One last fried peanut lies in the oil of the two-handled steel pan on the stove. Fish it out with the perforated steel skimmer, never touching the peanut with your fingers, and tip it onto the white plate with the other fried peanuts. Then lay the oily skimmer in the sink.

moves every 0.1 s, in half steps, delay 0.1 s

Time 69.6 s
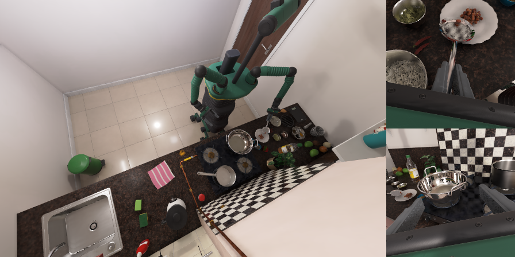C567 R586784388577523440441489420110e535693446 L768847428495581441404513526012e760721498

L485474490525500483500e451432399
L486470488524500481500e426426372
L487464482524500481500e411434374
L486462480525500480500e403444388
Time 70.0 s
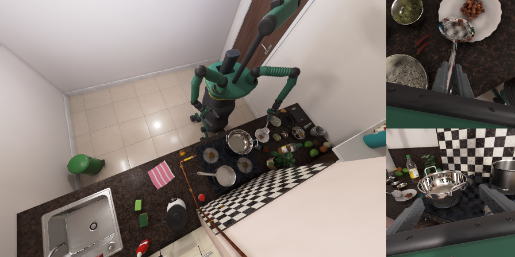C567 R586785388577523440441489420110e535693446 L766843426505590457406519529012e750708480

L486462480525498480500
L486464480524498481500
L488470484519500484500
L493474488513500487500
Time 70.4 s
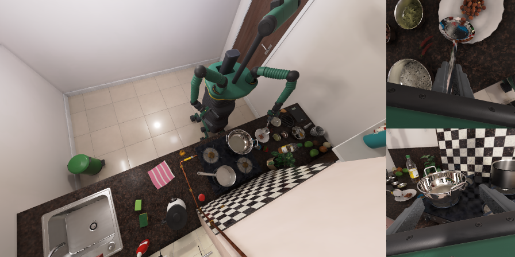C567 R585785387577523440441489420110e535693446 L762836422517595474409526533012e731698460

L495470496504496495500
L495464503496492500500
L495452512489488504500
L496438521482482506500
